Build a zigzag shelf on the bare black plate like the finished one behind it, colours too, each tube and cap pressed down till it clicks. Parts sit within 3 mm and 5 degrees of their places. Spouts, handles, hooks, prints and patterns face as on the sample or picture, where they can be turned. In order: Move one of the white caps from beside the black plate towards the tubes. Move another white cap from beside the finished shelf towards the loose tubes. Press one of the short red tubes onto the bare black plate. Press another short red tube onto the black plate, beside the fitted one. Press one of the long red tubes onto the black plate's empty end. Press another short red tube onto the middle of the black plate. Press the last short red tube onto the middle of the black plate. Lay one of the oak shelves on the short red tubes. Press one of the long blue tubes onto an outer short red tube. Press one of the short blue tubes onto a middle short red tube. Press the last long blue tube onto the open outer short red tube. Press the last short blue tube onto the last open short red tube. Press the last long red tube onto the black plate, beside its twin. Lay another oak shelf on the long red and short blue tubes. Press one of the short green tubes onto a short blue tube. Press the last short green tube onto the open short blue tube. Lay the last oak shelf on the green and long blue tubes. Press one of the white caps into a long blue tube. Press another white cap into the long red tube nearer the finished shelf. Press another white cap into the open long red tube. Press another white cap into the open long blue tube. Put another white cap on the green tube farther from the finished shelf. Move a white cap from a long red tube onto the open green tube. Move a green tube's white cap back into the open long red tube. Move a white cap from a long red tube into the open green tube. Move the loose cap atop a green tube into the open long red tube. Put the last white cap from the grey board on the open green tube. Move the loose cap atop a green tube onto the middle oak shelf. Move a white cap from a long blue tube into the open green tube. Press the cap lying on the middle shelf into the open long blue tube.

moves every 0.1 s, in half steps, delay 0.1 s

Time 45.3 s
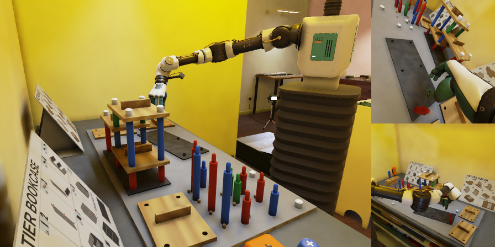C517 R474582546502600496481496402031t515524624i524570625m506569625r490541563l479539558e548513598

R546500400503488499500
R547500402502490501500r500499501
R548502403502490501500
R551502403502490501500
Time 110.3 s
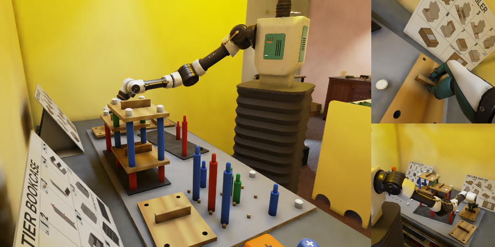C517 R409602561500600500411500455006t515534624i525554626m507556625r490541557l479540552e508541592

R503422499500522500500
R502418496500528500500r500502499l500501499
R505422496499532497500
R505426496501532498500
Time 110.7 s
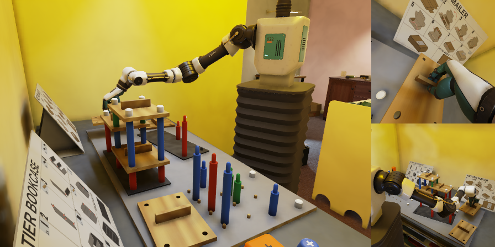C517 R409587560500600500404500470006t515534624i525554626m507556625r490542556l478541551e508538598

R505432498500532500500
R507440499500530500500
R507452499500524500500
R507466499500516500500
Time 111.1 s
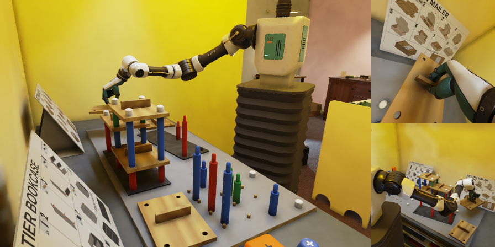C517 R410575560501600500400501493006t515534624i525554626m507556625r490543556l478542551e506535600

R504476500500510500500
R504486500
Rt505525490i495486494
hold
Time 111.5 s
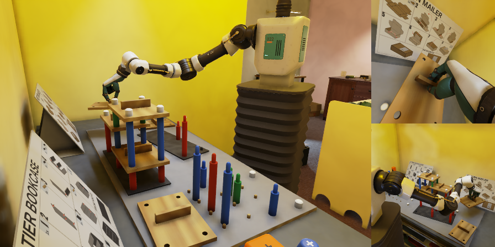C517 R410571560501600500400501499006t515534624i525554626m507556625r490543556l478542551e505535599

hold
hold
hold
R503496499
hold
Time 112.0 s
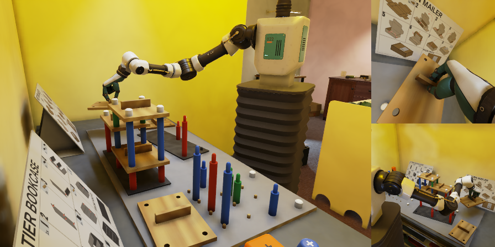C517 R410571560501600500400501499006t515534624i523555626m506555625r490543556l478542551e505535599

hold
hold
B501502499
B503509495
